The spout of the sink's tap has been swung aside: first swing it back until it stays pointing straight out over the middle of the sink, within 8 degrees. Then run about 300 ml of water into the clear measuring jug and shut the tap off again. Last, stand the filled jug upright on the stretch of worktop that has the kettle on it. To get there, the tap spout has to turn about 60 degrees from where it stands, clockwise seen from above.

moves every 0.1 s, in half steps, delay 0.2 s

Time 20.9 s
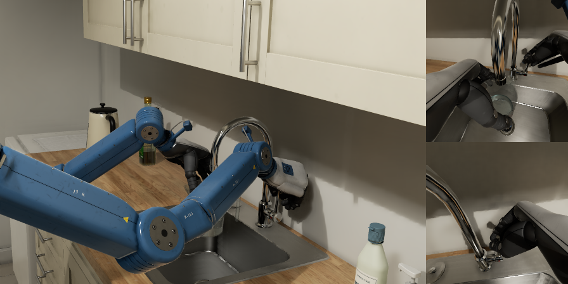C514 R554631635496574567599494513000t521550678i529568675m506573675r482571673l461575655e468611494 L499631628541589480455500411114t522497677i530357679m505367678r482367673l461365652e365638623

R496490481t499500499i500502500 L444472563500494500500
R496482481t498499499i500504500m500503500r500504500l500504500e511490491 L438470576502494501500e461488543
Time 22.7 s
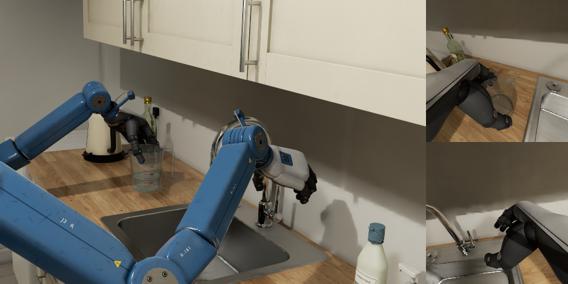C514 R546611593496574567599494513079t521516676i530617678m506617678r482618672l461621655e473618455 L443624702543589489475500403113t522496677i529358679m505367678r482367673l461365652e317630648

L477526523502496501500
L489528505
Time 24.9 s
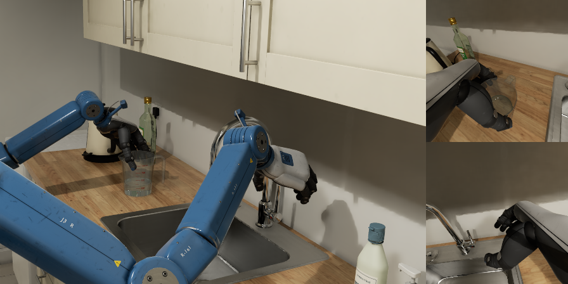C514 R546611592496574567599494513079t521516676i530617678m506617678r482618672l461621655e473618455 L437633709544589490478500403119t521500677i530354678m505365678r482365673l461364651e310632646

L499498494t500514498i500497499m500491500r500490500l499492496
Lt500508499l499492496
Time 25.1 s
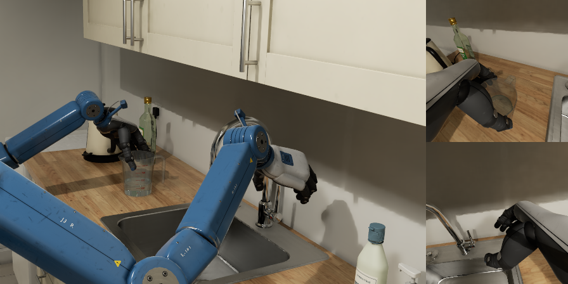C514 R546611592496574567599494513079t521516676i530617678m506617678r482618672l461621655e473618455 L437633709544589490478500403123t521502677i530354678m505361678r482362673l461365652e310632646

Ll499491496
hold
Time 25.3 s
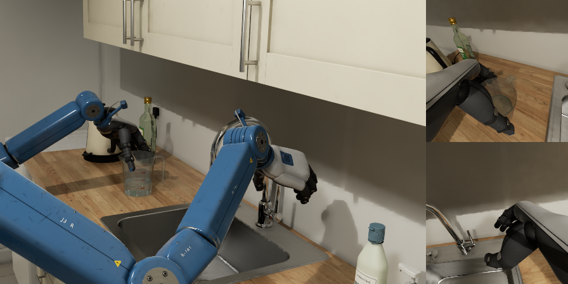C514 R546611592496574567599494513079t521516676i530617678m506617678r482618672l461621655e473618455 L437633709544589490478500403136t521513676i530352677m505355678r482354673l461362650e310632646

L497490498
L496478499
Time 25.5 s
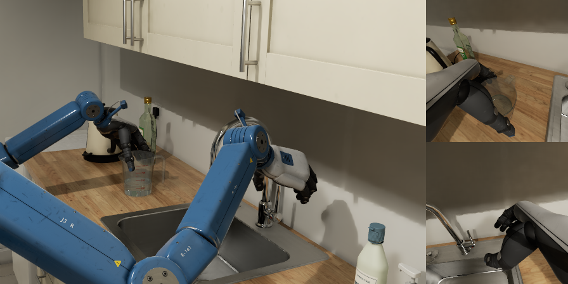C514 R546611592496574567599494513079t521516676i530617678m506617678r482618672l461621655e473618455 L437633709544589490478500403136t521514676i530351677m505355678r482354673l461357648e310632646

L491458499
L484434501
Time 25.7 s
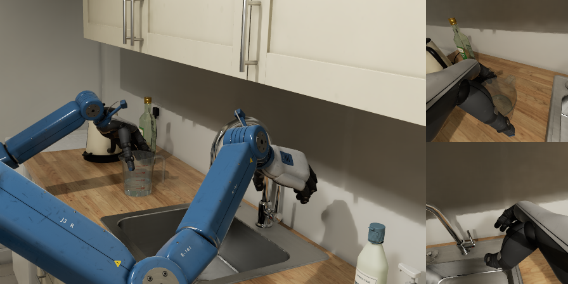C514 R546611592496574567599494513079t521516676i530617678m506617678r482618672l461621655e473618455 L437632709544589490478500403136t521513676i530351677m505355678r482354673l460355647e310631647

L469420506
L452418510
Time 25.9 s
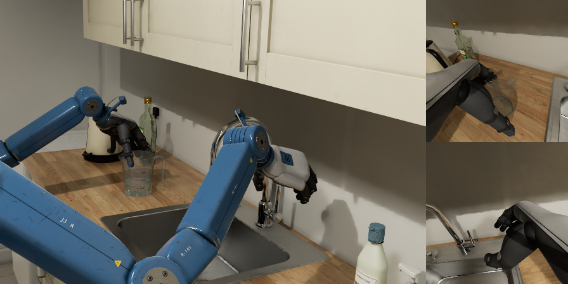C514 R546611592496574567599494513079t521516676i530617678m506617678r482618672l461621655e473618455 L436628709544589490478500403136t521513676i530351677m505354678r482354673l460355647e310631647

L436430512
L428442513
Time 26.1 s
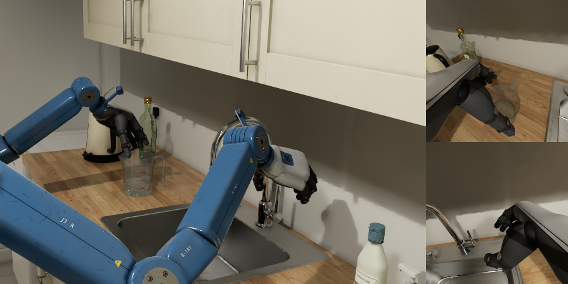C514 R546611592496574567599494513079t521516676i530617678m506617678r482618672l461621655e473618455 L431618710544589491478501402136t521513676i530351677m505354678r482354673l460355647e309626651

L437458510
L457472507
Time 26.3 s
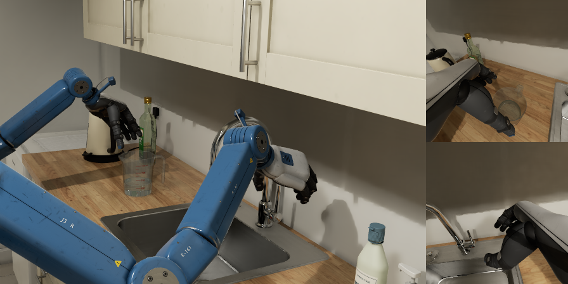C514 R546611592496574567599494513079t521516676i530617678m506617678r482618672l461621655e473618455 L426613712544589491478501402136t521513676i530351677m505354678r482354673l460355647e307625652

L477484501
hold
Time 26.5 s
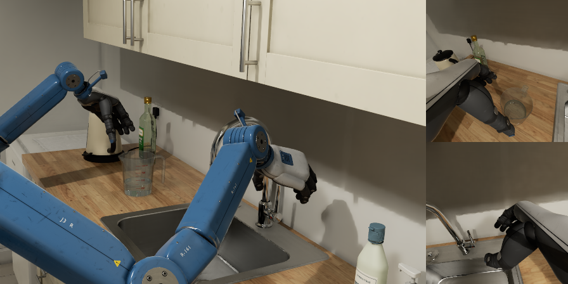C514 R546611592496574567599494513079t521516676i530617678m506617678r482618672l461621655e473618455 L420609713544589491478501402136t521513676i530351677m505354678r482354673l460355647e302623653

Li500501500
Li500502501
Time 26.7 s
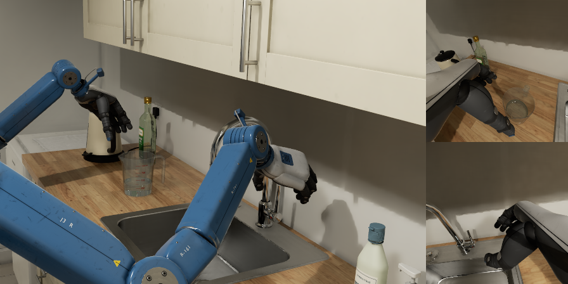C514 R546611592496574567599494513079t521516676i530617678m506617678r482618672l461621655e473618455 L418608713544589490478501403136t521513676i530351677m505354678r482354673l460355647e301623653

Li500502501
hold
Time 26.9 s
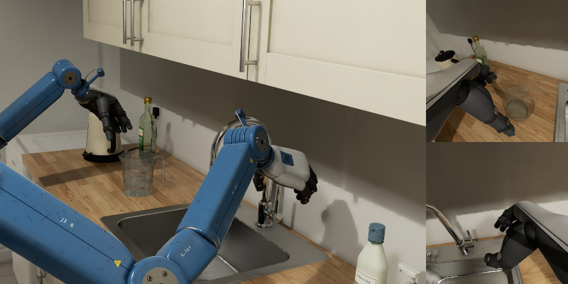C514 R546611592496574567599494513079t521516676i530617678m506617678r482618672l461621655e473618455 L418608713544589490478500403136t521513676i530355678m505354678r482354673l460355647e301623653

hold
hold
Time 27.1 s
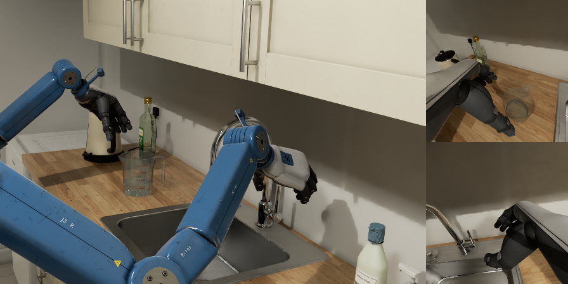C514 R546611592496574567599494513079t521516676i530617678m506617678r482618672l461621655e473618455 L418608713544589490478500403136t521513676i530355678m505354678r482354673l460355647e301623653

hold
hold
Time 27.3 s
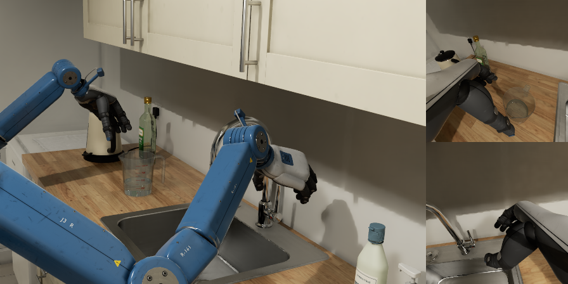C514 R546611592496574567599494513079t521516676i530617678m506617678r482618672l461621655e473618455 L418608713544589490478500403136t521513676i530356678m505354678r482354673l460355647e301622653

hold
hold
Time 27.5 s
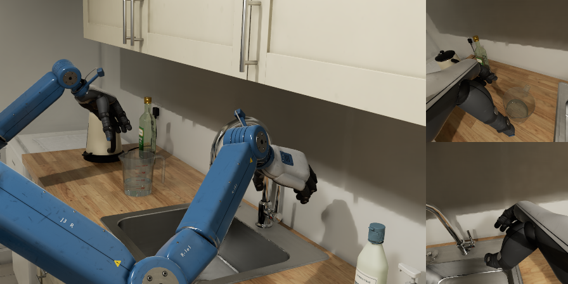C514 R546611592496574567599494513079t521516676i530617678m506617678r482618672l461621655e473618455 L418608713544589490478500403136t521513676i530356678m505354678r482354673l460355647e301622653

hold
hold
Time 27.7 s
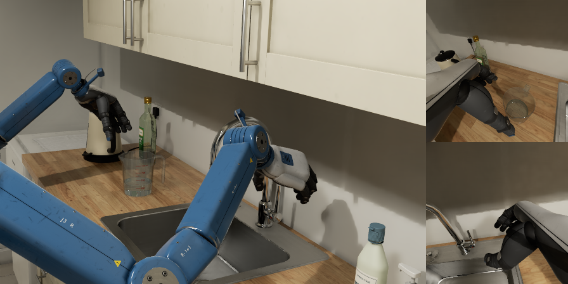C514 R546611592496574567599494513079t521516676i530617678m506617678r482618672l461621655e473618455 L418608713544589490478500403136t521513676i530356678m505354678r482354673l460355647e301622653

hold
hold
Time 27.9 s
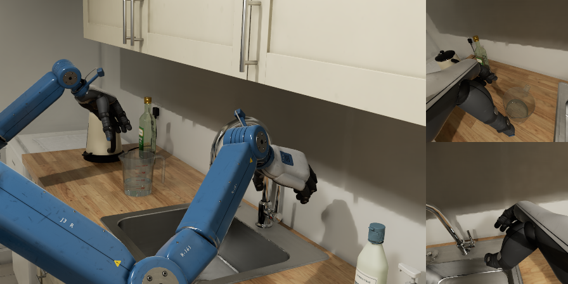C514 R546611592496574567599494513079t521516676i530617678m506617678r482618672l461621655e473618455 L418608713544589490478500403136t521513676i530356678m505354678r482354673l460355647e301622653

hold
hold
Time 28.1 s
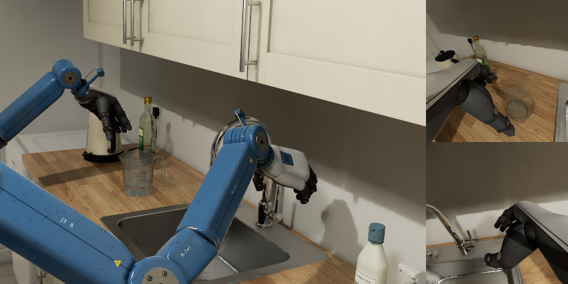C514 R546611592496574567599494513079t521516676i530617678m506617678r482618672l461621655e473618455 L418608713544589490478500403136t521513676i530356678m505354678r482354673l460355647e301622653

hold
hold
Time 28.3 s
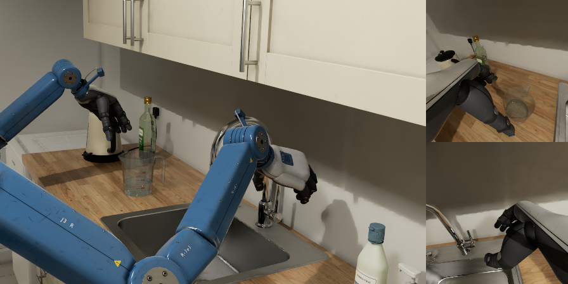C514 R546611592496574567599494513079t521516676i530617678m506617678r482618672l461621655e473618455 L418608713544589490478500403136t521513676i530356678m505354678r482354673l460355647e301622653

done
